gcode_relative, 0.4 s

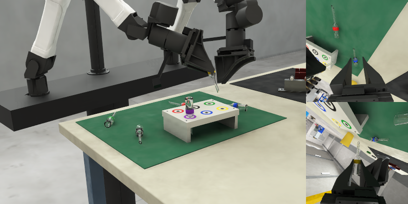R 528 4 123, 80 51 -33, -61 66 -45, 19. L 500 89 77, 23 -27 -94, -27 90 -33, 32. Camera 1193 -773 359, -73 62 -30, 66 75 -5

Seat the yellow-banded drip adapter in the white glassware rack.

T1 G91 G1 X44.8 Y-30.9 Z8.9 A3.8 B13.8 C-7.6 S15.2
T2 G91 G1 X6.9 Y0.4 Z-15.6 A11.9 B-8.7 C1.4 S32.0
